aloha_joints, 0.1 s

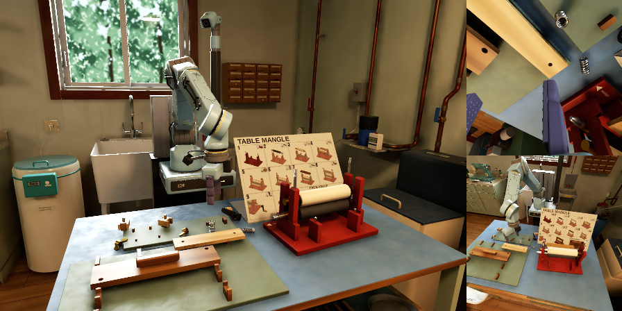R joints 14 45 20 78 -34 67 -70, 668 -28 157, 3 2 -100, -86 51 -1, 67. Torso joints 575. Base. Camera 1431 -260 454, -91 33 -23, 34 94 1
[0.250, 0.794, 0.347, 1.370, -0.589, 1.172, -1.222, 0.93, 0.575, 0.000, 0.000, 0.000]

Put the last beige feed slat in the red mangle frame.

[0.304, 0.860, 0.397, 1.386, -0.649, 1.118, -1.477, 0.93, 0.575, 0.000, 0.000, 0.000]
